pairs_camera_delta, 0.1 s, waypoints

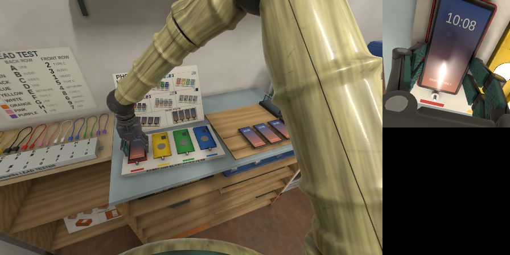R -235 90 663, 0 76 65, 97 -16 19, 70. Base. Camera 1391, 0 -76 -65

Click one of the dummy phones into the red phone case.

position x=-1 y=-8 z=-4 rotation rx=+0.3 ry=+0.3 rz=-0.4 grip=-7 | base forward=+0 left=+0 turn_left=+0.0
